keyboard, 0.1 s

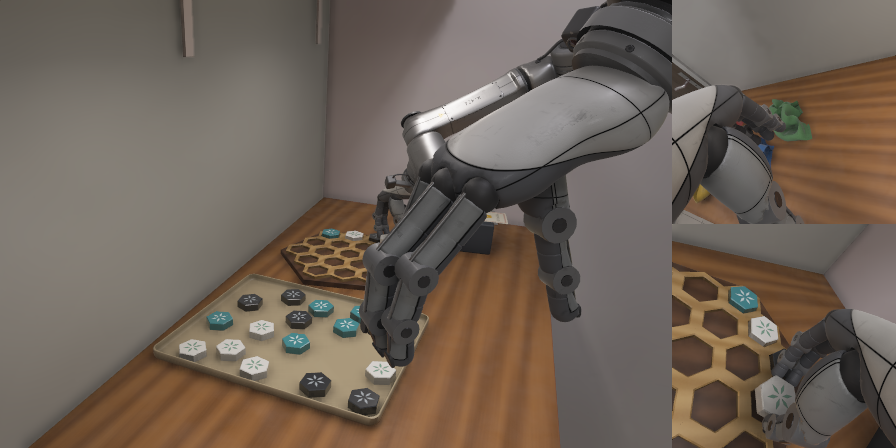R 142 463 1151, 0 100 -1, -40 1 92, 36, tips 14 25 134, 26 77 135, 7 77 135, -11 46 62. L 92 163 293, 0 100 0, 95 0 32, 104, tips 9 10 133, 25 -112 135, 6 -113 135, -11 -113 131. Base. Camera 514, 2 36 93, 100 -4 0

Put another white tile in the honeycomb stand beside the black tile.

R> x14
